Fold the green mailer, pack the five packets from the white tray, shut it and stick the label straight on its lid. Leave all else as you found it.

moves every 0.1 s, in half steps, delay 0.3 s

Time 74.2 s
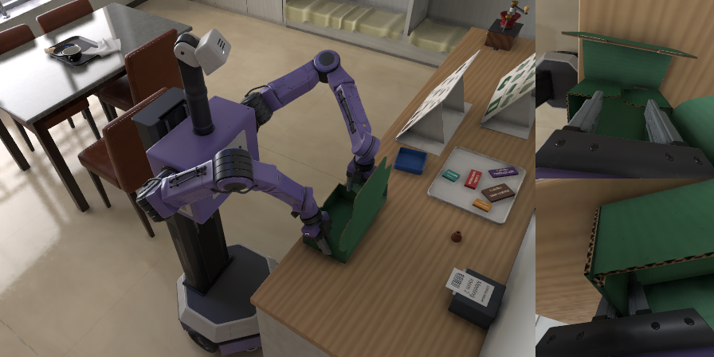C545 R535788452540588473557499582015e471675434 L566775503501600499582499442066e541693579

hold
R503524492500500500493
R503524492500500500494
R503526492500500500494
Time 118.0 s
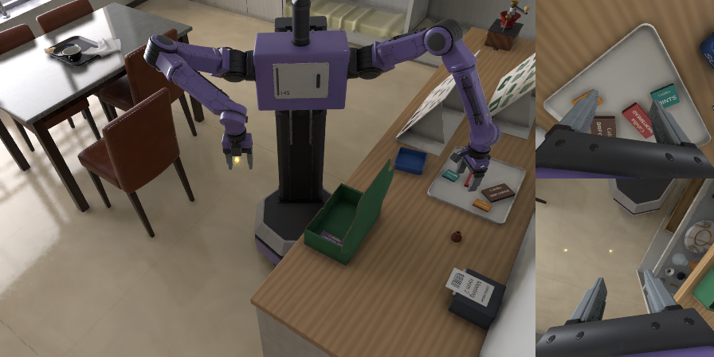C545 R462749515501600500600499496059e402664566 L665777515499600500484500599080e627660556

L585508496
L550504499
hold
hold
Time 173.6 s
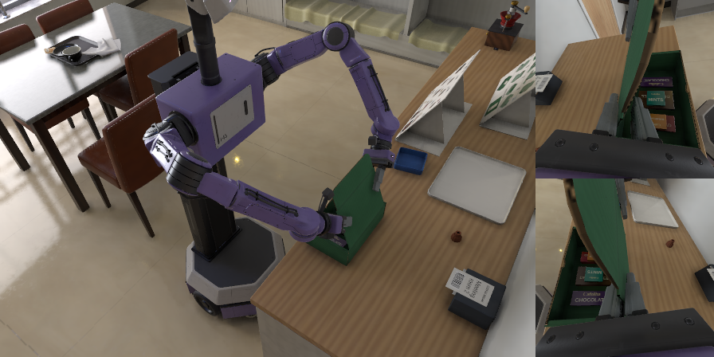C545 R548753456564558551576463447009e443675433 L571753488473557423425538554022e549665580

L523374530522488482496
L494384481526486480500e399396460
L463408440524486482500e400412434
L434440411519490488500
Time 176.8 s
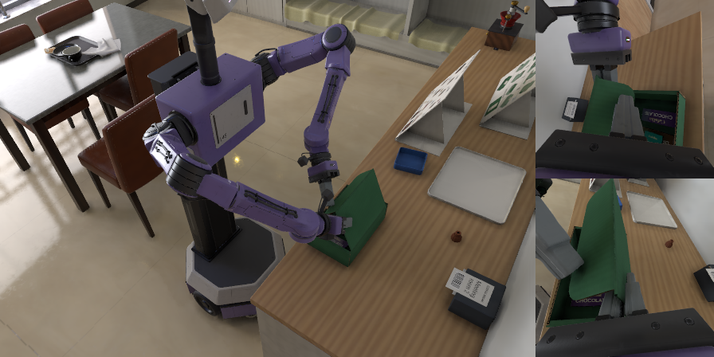C545 R548754455565557550575462447010e443676432 L535747466514557419443571541000e549668575

R485512511484500478500 L485538513502506502500
R478518516477500468500 L476552518
R476522518473500463500 L474558522
R478524518473500461500 L476562520
R478526518473500461500 L478564516
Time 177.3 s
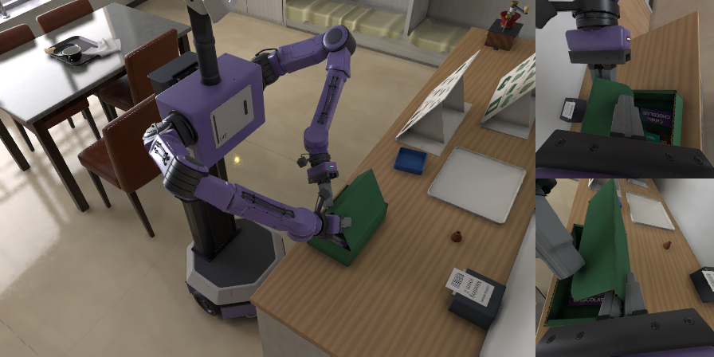C545 R547755456568556547573454449009e441677431 L533750466513558419443571541000e549669575

R480528518475498462500 L483564514
R480528516475498462500 L485562513
R480530516475498464500 L489560511
R483532514475498464500 L491556509500500500500
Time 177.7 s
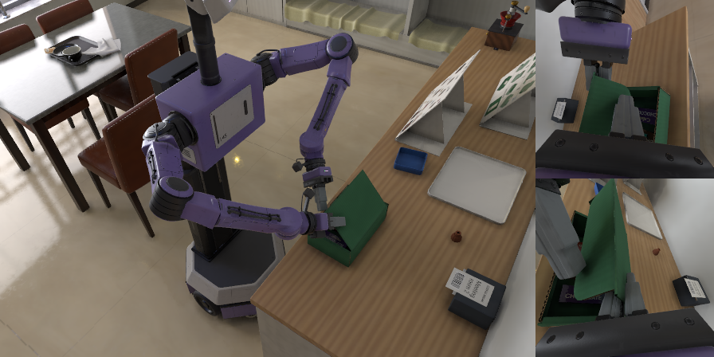C545 R544759459579548539561433458009e431688424 L529758469512558419443571542000e552676575

R483532510475500464500 L491546509
R485530507477500468500 L489536509
R488524503484500476500
hold
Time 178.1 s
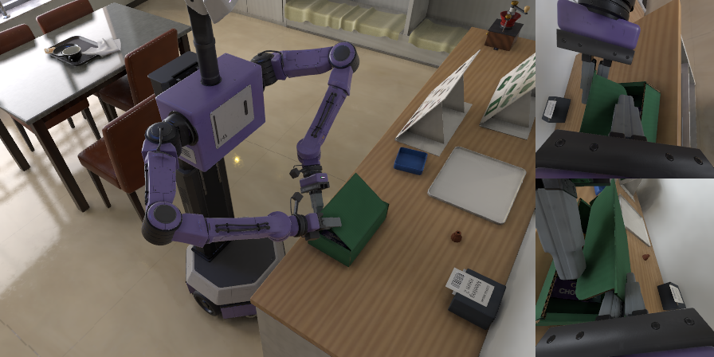C545 R541763461587537534547417469009e420708421 L527766471512558419443570543000e554683574

hold
L502500500
hold
hold
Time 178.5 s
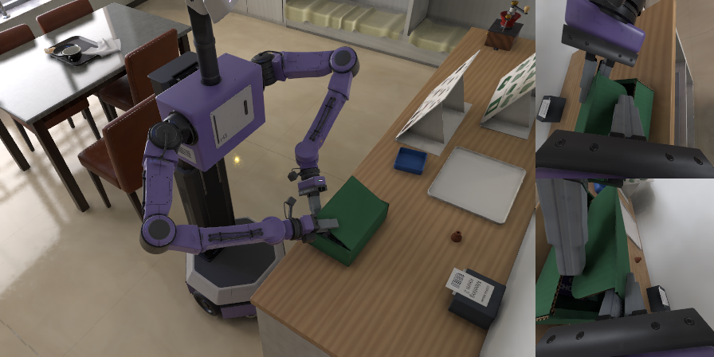C545 R540765462591528531536410477009e413724424 L526770472511558420443570543000e554687573

hold
R496508502498500498500 L501476512
R496512502496500496500 L504452524500502498500
R496514502495500493500 L523422538
R496512502495500493500 L548408547500504498500
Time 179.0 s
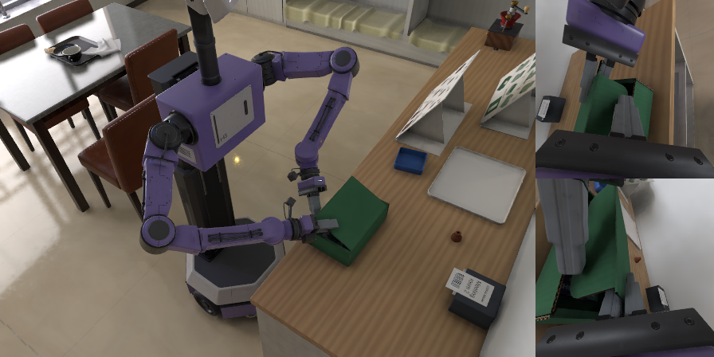C545 R540766462591528531535409477009e413725425 L526770472511558419443570543000e554687573

R496512502 L578424544
R496510500498500496500 L595454535500504500500
L590494525
R498506498500500498500 L571520517
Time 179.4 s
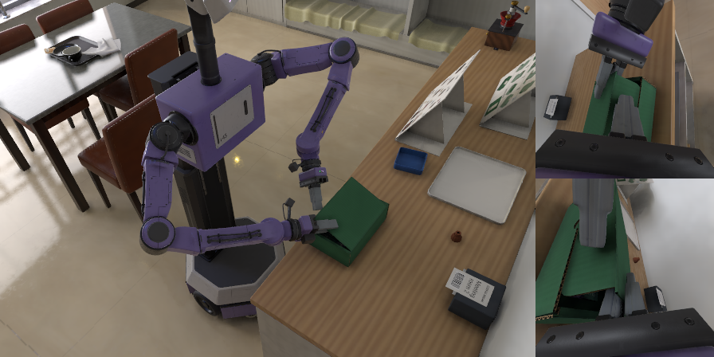C545 R540766462592526530533408480009e411728426 L528762477511558419444571543000e554679580

L541524510
R498506498502500500513 L520518506
L508508503
R496500500 L502506502
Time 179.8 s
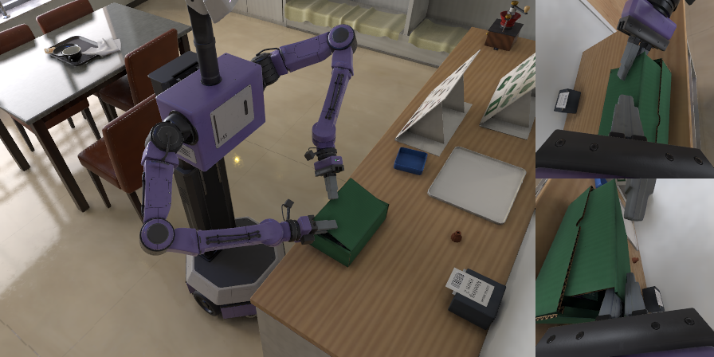C545 R539767462592525529531407481009e410730427 L541757481510558419445571544000e554676591

R482494494
R465488489 L502508502
R443482483
R426478477 L500506500
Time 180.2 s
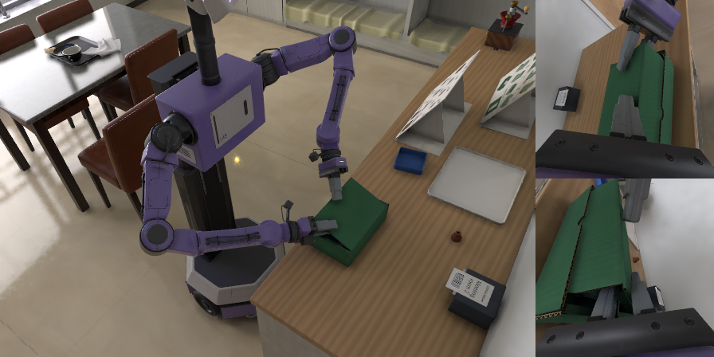C545 R539768462592524530531407481022e410731427 L543759482509558419445571544000e555678593

R410476473
R406476469500500500503 L498504500
R428478471503504510500 L498508502
R457480470506512521500 L496514502
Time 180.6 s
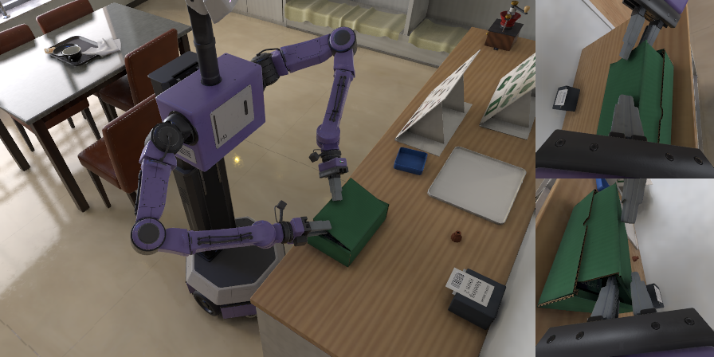C545 R532766460592524529531407481022e403728426 L543760482509558419445571544000e555679593

R481480470509518529500 L496522504
R493484469511522535500 L496528504
R493486467513524537504e526396478 L495530506
R493484465512524541500 L495534506
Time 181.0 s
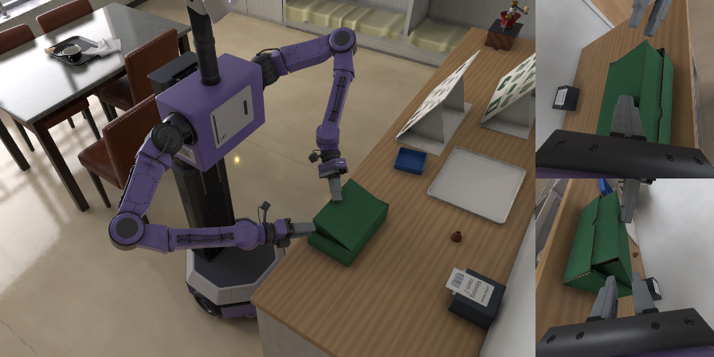C545 R520762456592527528534408479025e392720425 L543760482510558419445571544000e555679593

R491484463512526543500 L495536506
R491482465512526545500 L496536504
R489482463512526547505 L498534502
R489482463514528547500 L500528502
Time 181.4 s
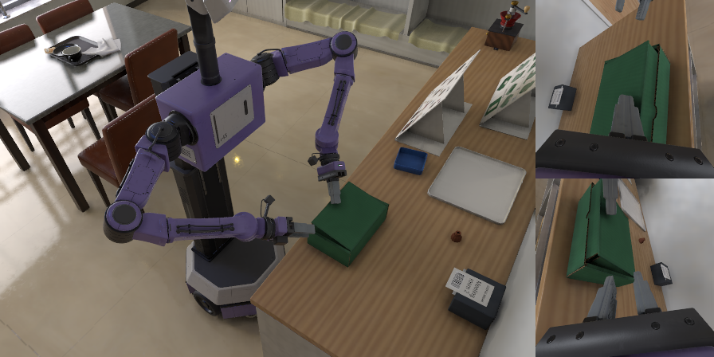C545 R519760451588542520546417469029e395705422 L542765483510558419445571544000e556683592

R489482463512526543500
R492486473509520533500 L500490502
R496490484 L505458509500500500510
L517434528502498502508
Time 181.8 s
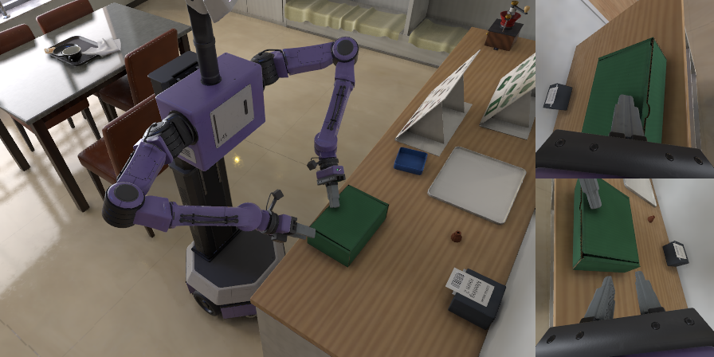C545 R518757446579561512559432457034e402687421 L542770483510558419445571544000e557688592

L535426554506498505508
L553434581509496507500
L569446601511496507515
L578456614513496507500
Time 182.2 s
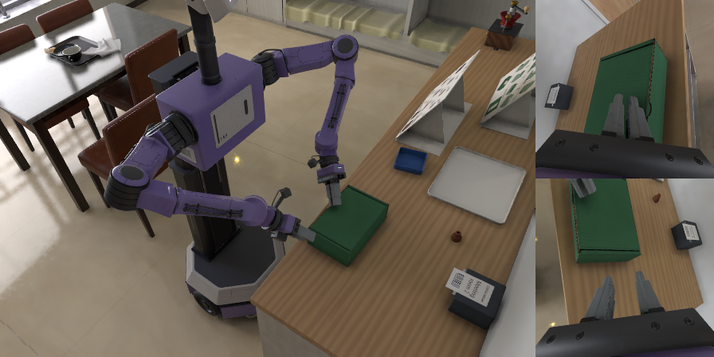C545 R517756442570571509564443449034e406676424 L543766484510558419445571544009e556685594

L581460620515496509508
L581460620515494509500
L579462618515494509505
L574464607513494507500
